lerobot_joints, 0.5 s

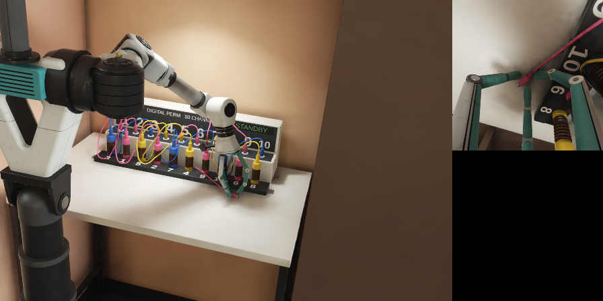R joints 89 -23 129 70 -122 -49 -15, 556 -365 16, -10 -23 -97, 96 -29 -3, 27, tips 0 -20 200, 17 10 200, -18 10 200. Torso joints 494. Base. Camera -886 -646 864, 88 19 -43, 25 -97 8
{"j1.pos": 88.6, "j2.pos": -23.4, "j3.pos": 128.9, "j4.pos": 70.2, "j5.pos": -122.1, "j6.pos": -49.3, "j7.pos": -14.6, "grip.pos": 15, "thumb_x.pos": 0.0, "thumb_y.pos": -20.3, "thumb_z.pos": 199.6, "index_x.pos": 16.6, "index_y.pos": 9.7, "index_z.pos": 199.5, "middle_x.pos": -17.6, "middle_y.pos": 10.0, "middle_z.pos": 199.6, "t1.pos": 493.7, "forward.pos": 0.0, "left.pos": 0.0, "turn_left.pos": 0.0}

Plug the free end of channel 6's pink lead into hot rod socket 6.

{"j1.pos": 86.1, "j2.pos": -22.1, "j3.pos": 129.1, "j4.pos": 67.3, "j5.pos": -122.9, "j6.pos": -48.4, "j7.pos": -12.9, "grip.pos": 9, "thumb_x.pos": 0.0, "thumb_y.pos": -15.3, "thumb_z.pos": 199.6, "index_x.pos": 11.1, "index_y.pos": 6.9, "index_z.pos": 199.5, "middle_x.pos": -11.1, "middle_y.pos": 6.0, "middle_z.pos": 199.6, "t1.pos": 493.8, "forward.pos": 0.1, "left.pos": 0.0, "turn_left.pos": 0.0}
